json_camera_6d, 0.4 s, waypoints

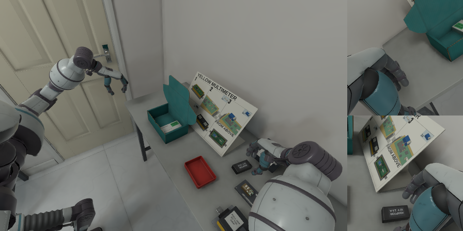R 331 195 655, -18 70 69, 17 -67 72, 64, tips 22 16 153, 30 100 155, 6 100 154. L -344 -151 970, -1 73 68, -88 31 -35, 47, tips 22 -24 153, 30 -91 155, 6 -91 154. Base. Camera 1516, 1 -73 -68
{"right": {"position": [0.331, 0.195, 0.655], "rotation": [-0.969, -0.248, 0.001, 0.172, -0.670, 0.722], "gripper": 0.064, "thumb": [0.022, 0.016, 0.153], "index": [0.030, 0.100, 0.155], "middle": [0.006, 0.100, 0.154]}, "left": {"position": [-0.344, -0.151, 0.970], "rotation": [0.471, 0.603, -0.644, -0.882, 0.313, -0.352], "gripper": 0.047, "thumb": [0.022, -0.024, 0.153], "index": [0.030, -0.091, 0.155], "middle": [0.006, -0.091, 0.154]}, "base": [0.000, 0.000, 0.000]}

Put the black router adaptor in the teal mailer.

{"right": {"position": [0.337, 0.209, 0.722], "rotation": [-0.948, 0.055, -0.313, -0.271, -0.656, 0.704], "gripper": 0.064, "thumb": [0.022, 0.016, 0.153], "index": [0.030, 0.100, 0.155], "middle": [0.006, 0.099, 0.154]}, "left": {"position": [-0.344, -0.151, 0.970], "rotation": [0.471, 0.603, -0.644, -0.882, 0.313, -0.352], "gripper": 0.047, "thumb": [0.022, -0.024, 0.153], "index": [0.030, -0.091, 0.155], "middle": [0.006, -0.091, 0.154]}, "base": [0.000, 0.000, 0.000]}
